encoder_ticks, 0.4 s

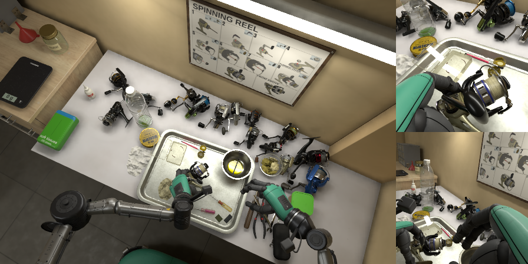R joints 94 72 -85 97 141 -44 -24, 546 -190 226, -10 63 -77, 80 51 31, 24, tips 15 27 124, 24 66 125, 6 66 125, -10 40 66, -21 39 60. L joints 77 20 -83 98 28 -97 136, 556 -4 59, 29 -30 -91, -59 -80 8, 82, tips 15 0 125, 23 -96 126, 6 -97 125, -10 -42 56, -22 -42 51. Torso joints 199. Base. Camera 399 -78 1039, 34 12 -93, 35 -94 0
3112,2862,1085,3151,3652,1545,1769,24,15,27,124,24,66,125,6,66,125,-10,40,66,-21,39,60,2920,2271,1099,3162,2372,946,3600,82,15,0,125,23,-96,126,6,-97,125,-10,-42,56,-22,-42,51,199,0,0,2048

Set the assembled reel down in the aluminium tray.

3114,2863,1086,3153,3651,1545,1772,23,15,28,124,23,66,125,6,66,125,-10,40,65,-21,39,60,2881,2436,1129,3315,2340,1139,3650,67,17,-41,122,23,-77,127,5,-76,123,-11,-43,56,-21,-41,52,198,0,0,2048
